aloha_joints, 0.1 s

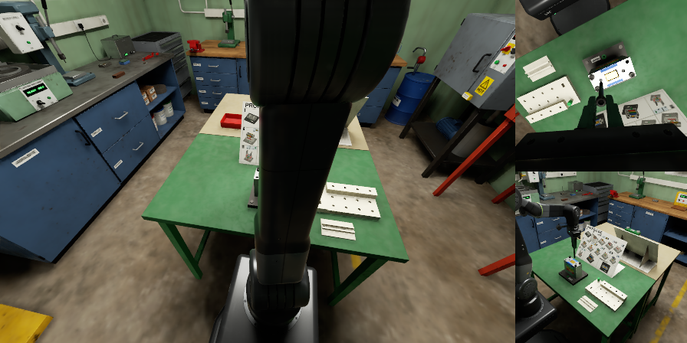R joints -14 12 93 -1 75 -147, 442 28 1141, 0 -1 -100, 31 95 -1, 15. Torso joints 493. Base. Camera -89 15 1538, 70 13 -70, 18 -98 0
[-0.250, 0.210, 1.620, -0.013, 1.311, -2.568, 0.14, 0.493, 0.000, 0.000, 0.000]

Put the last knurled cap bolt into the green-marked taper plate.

[-0.386, 0.207, 1.625, -0.004, 1.306, -2.785, 0.00, 0.493, 0.000, 0.000, 0.000]
